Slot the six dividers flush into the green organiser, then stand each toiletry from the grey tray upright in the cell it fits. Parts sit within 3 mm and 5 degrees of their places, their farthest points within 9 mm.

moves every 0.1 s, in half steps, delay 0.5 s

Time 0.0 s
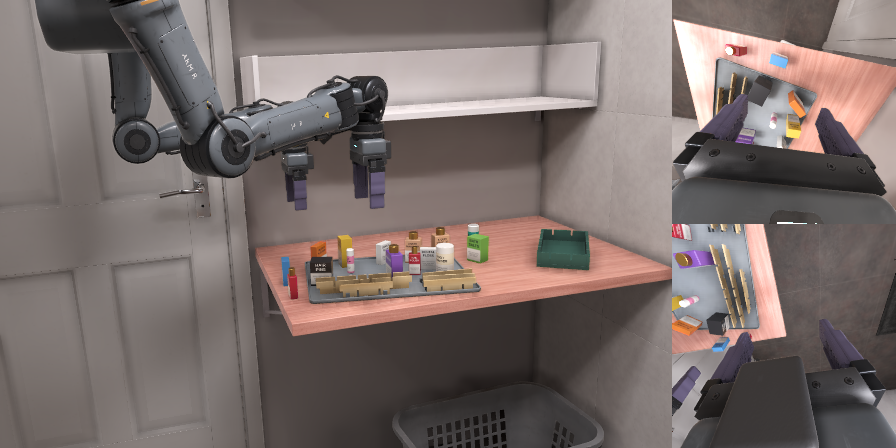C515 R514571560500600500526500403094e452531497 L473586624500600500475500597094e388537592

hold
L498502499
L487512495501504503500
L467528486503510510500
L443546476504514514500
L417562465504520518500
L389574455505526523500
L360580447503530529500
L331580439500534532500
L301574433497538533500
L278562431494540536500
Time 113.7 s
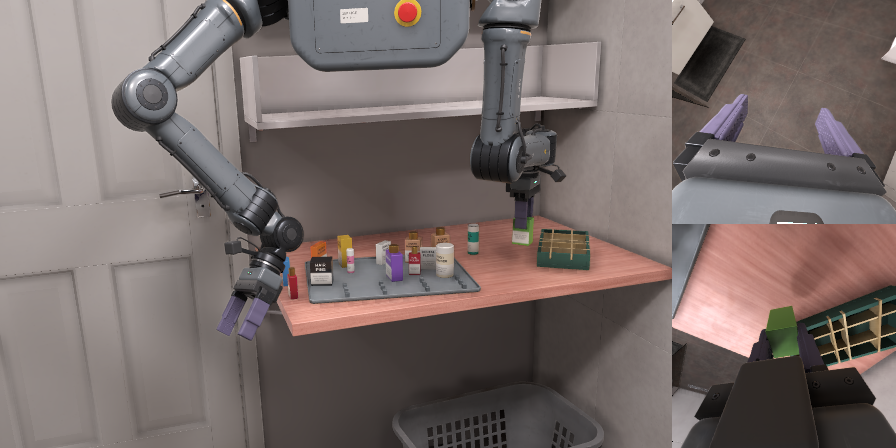C515 R621609637500600501553500585036e581550560 L446623519457574448445525580094e414513530

R505514498
R502506501500500500500
R500502500
hold
hold
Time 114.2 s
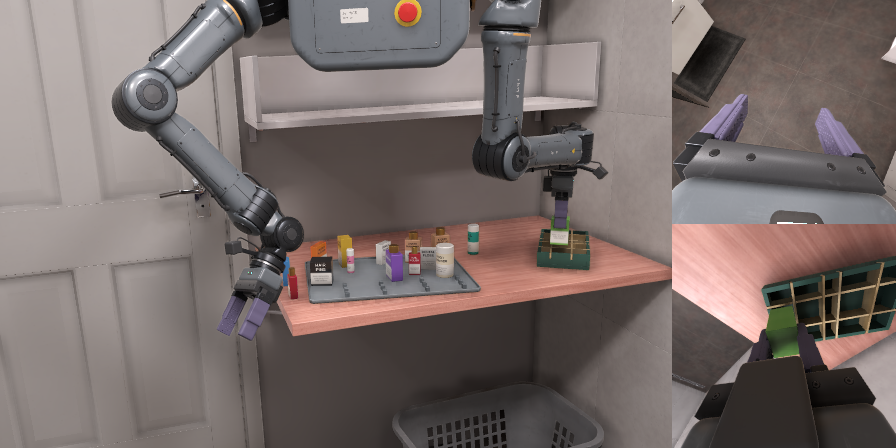C515 R641608630500600501536499593036e584550566 L446623519458574448446525580094e414513530

R499508502
R499518504
R501522503
R502524501
R500526500
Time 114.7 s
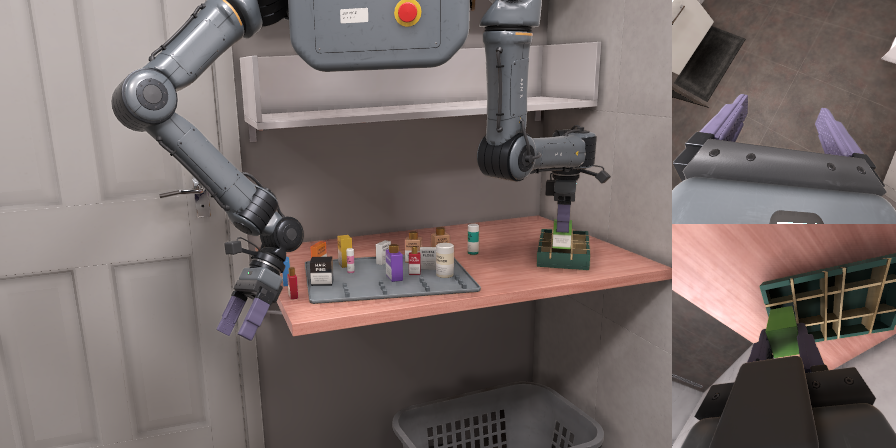C515 R641610629500600501536500593036e586550565 L446623519457574448445525580094e414513530

R498526499
R500522500
R500516500
R500508500
hold
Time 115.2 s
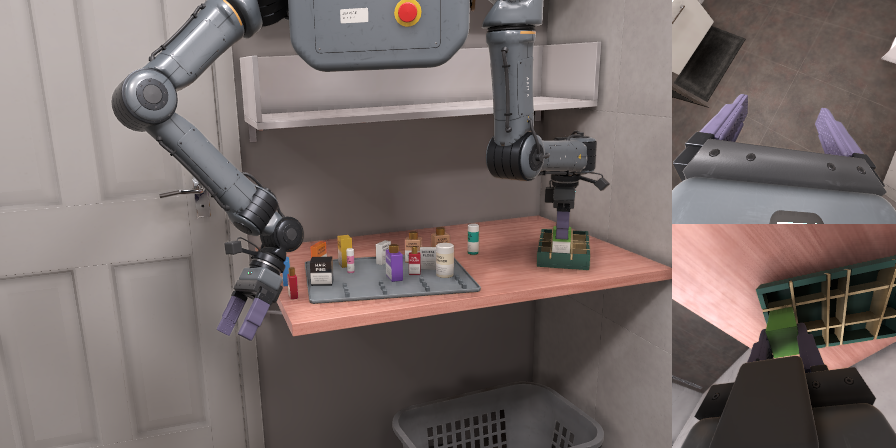C515 R641615630500600500536500593036e590550562 L446623519458574448445525580094e414513530

hold
R500500500498500499510
hold
hold
hold
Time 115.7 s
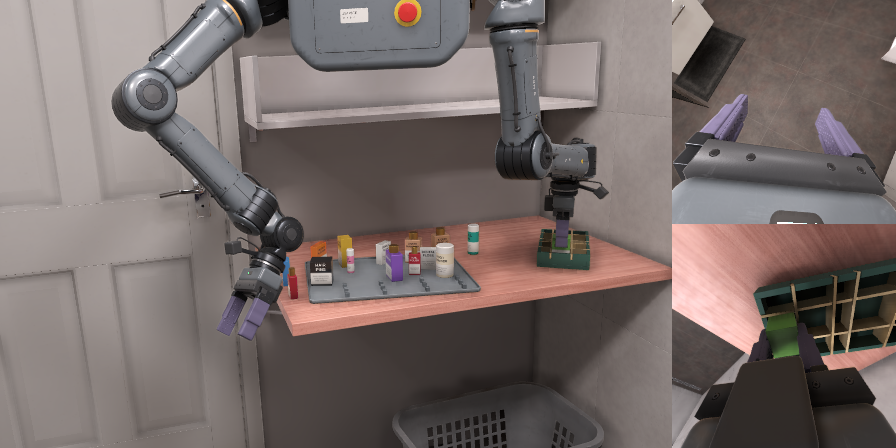C515 R641620630500600501536500593036e593550560 L446623519457574448445525580094e414513530

R500498500
R500482500
R498464499500500500489
R480450502500498500500
R459446503
R430462501500496500500
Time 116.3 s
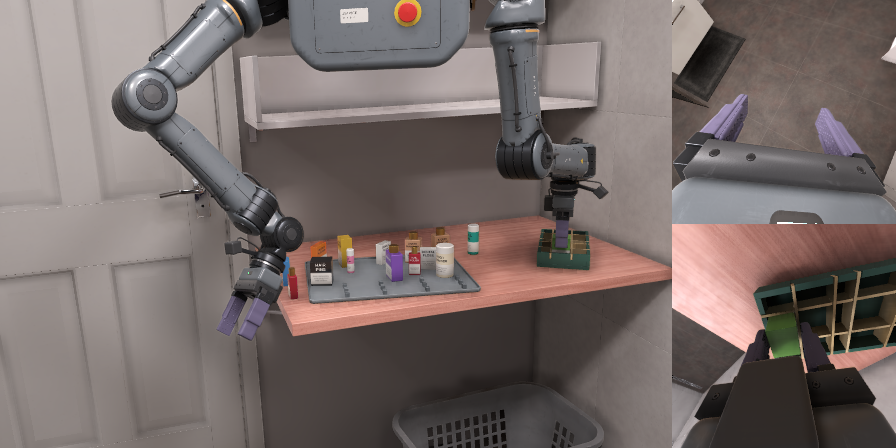C515 R641620630500600500536500593046e594550560 L446623519457574448445525580094e414513530

R406482501500494500500
R396492502499494502500
R396492502499494502500
R397492504500494500500
R396494502500494500500
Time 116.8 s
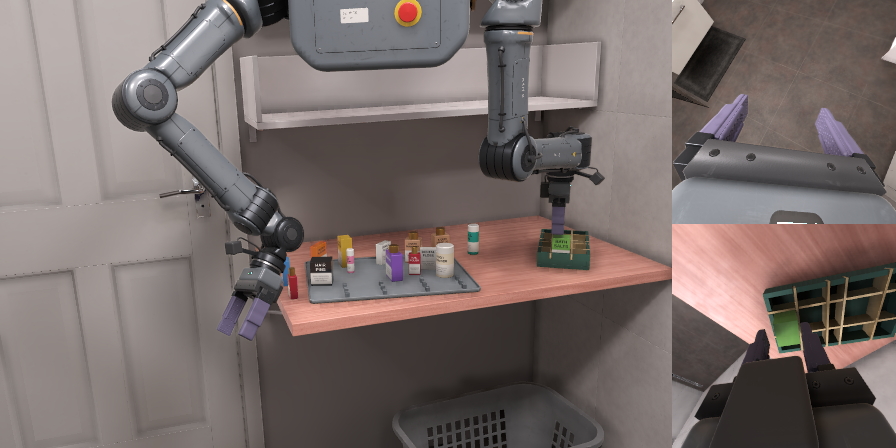C515 R637610630500600500535500594046e584550563 L446623519457574448446525580094e414513530

R397494502499494502500
R397494504499494502500
R397494504502494501500
R396498502500494500500
R396500502499494502500
